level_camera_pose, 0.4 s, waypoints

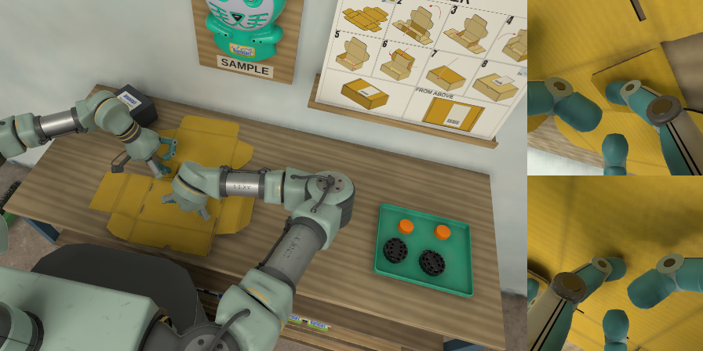R -164 866 478, -19 92 33, -34 25 -91, 10, tips 0 2 146, 16 10 108, -16 10 108. L -236 856 569, 44 89 -9, -88 45 16, 9, tips 0 0 146, 17 -10 108, -16 -9 109. Base. Camera 884, 3 84 54, 100 -4 0
R459716370481592533466525409010t500500500i500500500m500500500 L441714392544589491412545516009t500500500i500500500m500500500 B500500500

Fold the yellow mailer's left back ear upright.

R459719369481593532465524409014t500490505i500500501m499500501 L428708394545589492412545516010t500499500i500500501m500500501
